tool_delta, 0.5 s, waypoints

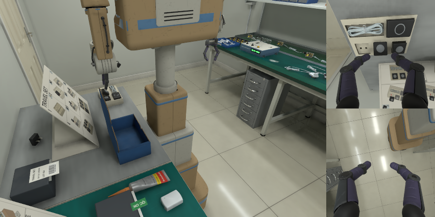R 352 522 1420, 3 94 -35, -98 -4 -18, 46, tips 0 -31 146, 0 31 146. L -353 533 1041, -17 98 -9, 41 -1 -91, 50, tips 0 34 146, 0 -33 146. Base. Camera 1480, -1 56 83, 100 1 0

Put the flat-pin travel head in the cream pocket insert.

R500500500500500500499t500500500i500500500 L501498540501501499500t500500500i500500500 B500500500
